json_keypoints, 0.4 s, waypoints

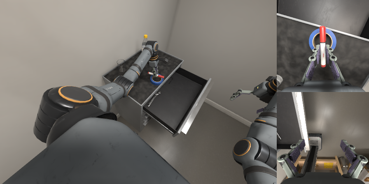R 642 -216 1141, 0 0 -100, 0 -100 0, 106. L 632 312 1038, 12 -22 -97, -96 -29 -5, 15. Camera 111 48 1595, 43 37 -82, 65 -76 0
{"right": {"points": [641.7, -215.9, 1260.7, 641.5, -153.2, 1140.5, 641.6, -279.2, 1140.8]}, "left": {"points": [617.5, 339.1, 1154.4, 615.0, 307.4, 1037.3, 648.9, 317.5, 1039.2]}}

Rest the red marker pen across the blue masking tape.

{"right": {"points": [641.9, -216.1, 1260.5, 641.7, -153.3, 1140.4, 641.7, -279.3, 1140.6]}, "left": {"points": [619.8, 337.6, 1140.8, 624.7, 308.4, 1024.1, 643.8, 314.1, 1025.2]}}
